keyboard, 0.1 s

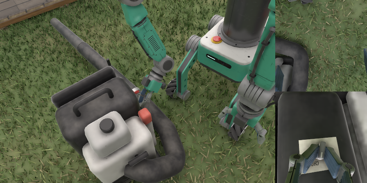R -120 887 574, -56 61 -56, 49 -30 -82, 11. L 225 710 336, 0 100 0, 71 0 -70, 116. Base. Camera 1114, -12 80 59, 99 15 0

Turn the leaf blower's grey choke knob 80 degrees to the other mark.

R> k3 l2 x11
